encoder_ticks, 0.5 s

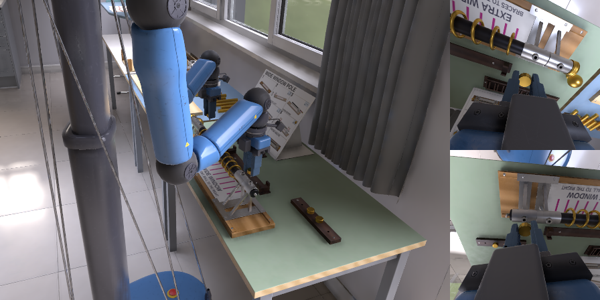R joints -43 1 110 0 -111 -168, 337 24 180, 0 0 -100, -51 86 0, 24. L joints 59 -6 116 1 -109 148, 246 482 175, 2 1 -100, -44 90 0, 24. Torso joints 763. Base. Camera 112 -982 781, 12 88 -46, 99 -12 4
1558,2055,3302,2048,789,141,24,2714,1978,3372,2054,807,3727,24,763,0,0,2048

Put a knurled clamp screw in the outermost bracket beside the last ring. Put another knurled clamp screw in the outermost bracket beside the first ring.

1558,2055,3302,2047,789,142,18,2847,2025,3333,2050,785,3941,17,763,0,0,2048
